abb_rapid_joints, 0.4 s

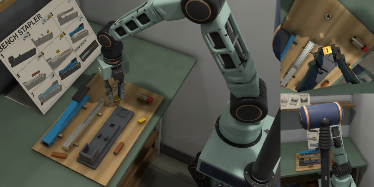R joints -19 23 -15 111 8 46 36, 474 49 924, 0 0 -100, -59 -80 0, 25. Torso joints 329. Camera -35 766 1909, 33 -58 -74, -87 -49 0
MoveAbsJ [-18.7,23.4,-14.9,111.2,8.1,46.3,35.7], vmax, fine, tool0;
g_MoveTo 24.8;
Set_torso [328.8];

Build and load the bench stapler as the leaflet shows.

MoveAbsJ [-17.4,20.8,-11.0,114.9,5.7,45.1,22.5], vmax, fine, tool0;
g_MoveTo 0.0;
